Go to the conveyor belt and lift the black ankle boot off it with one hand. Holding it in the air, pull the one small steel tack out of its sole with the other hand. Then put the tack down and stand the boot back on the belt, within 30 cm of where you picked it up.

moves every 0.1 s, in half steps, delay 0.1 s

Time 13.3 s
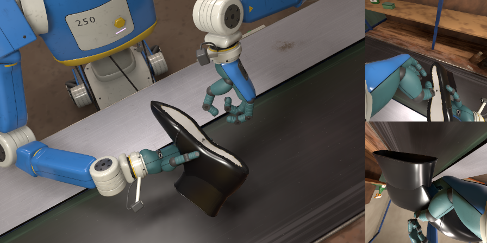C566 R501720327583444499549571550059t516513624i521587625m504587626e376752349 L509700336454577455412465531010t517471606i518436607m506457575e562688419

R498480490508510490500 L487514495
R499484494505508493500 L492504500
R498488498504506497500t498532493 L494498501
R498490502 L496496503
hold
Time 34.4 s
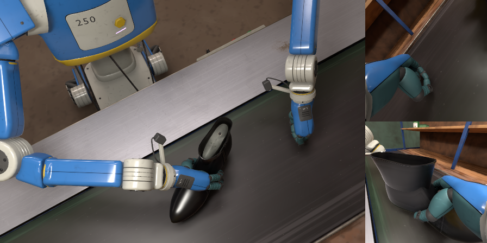C566 R503763331531580551586500448059t515511625i521585625m504585626e384729330 L567779358500600500478500598000t517461606i519450607m507456566e565696459

L496476501
L498482502
hold
hold
hold
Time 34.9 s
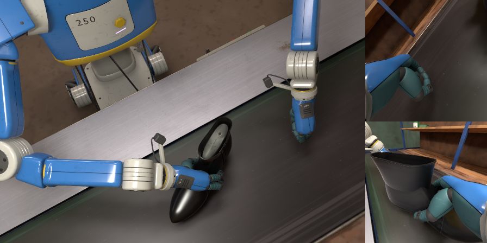C566 R503764331531580551586500448059t515511625i521585625m504585626e384729330 L567776359500600500478500598000t518461606i519450608m507456567e565694459

L495494507
L495494513
L492492522
L490490531
L488486541
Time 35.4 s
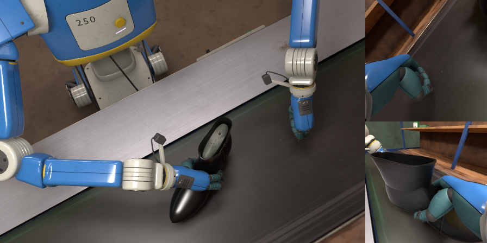C566 R503764331531580551586500448059t515511625i521585625m504585626e384729330 L566775362500600500478500598000t518461606i519450608m507456567e565691462

L486488552502500500500
L484488562
L484490573504500501500
L483492577504500501500
L483494579506500501500
